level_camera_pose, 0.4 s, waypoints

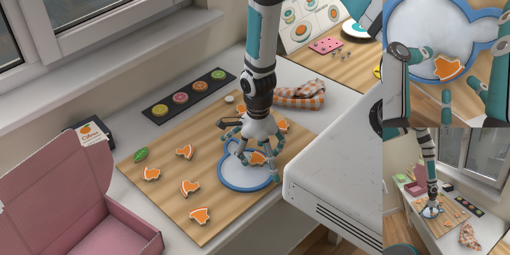R 102 875 853, 0 100 -1, 80 0 60, 75, tips 0 -46 147, 107 -35 135, 27 36 147, -26 37 146, -107 -35 135. Base. Camera 926, -6 66 75, 100 10 0
R526719463500600499580500560075t500500500i500500500m500500500r500500500l500500500 B500500500

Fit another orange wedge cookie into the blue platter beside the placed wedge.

R525715475500600500596500529079t500498500i508498493m501502500r499501500l495499495
